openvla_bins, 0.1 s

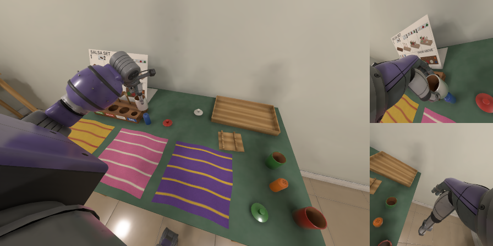R 484 56 255, 0 67 75, 47 -66 59, 96, tips 15 -12 123, 21 106 124, 4 106 125, -13 107 122. L -220 -126 609, 0 66 75, 42 68 -60, 48, tips 15 -12 124, 24 -75 126, 7 -77 125, -10 -42 57. Base. Head 28 48. Camera 540, 0 -67 -74

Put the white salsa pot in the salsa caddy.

128 128 128 128 128 128 255 128 128 128 128 128 128 128 128 128 128 128 128 115 126 130 128 125 124 90 128 128 128 128 128 128 128 128 128 128 128 128 128 128 128 128 128
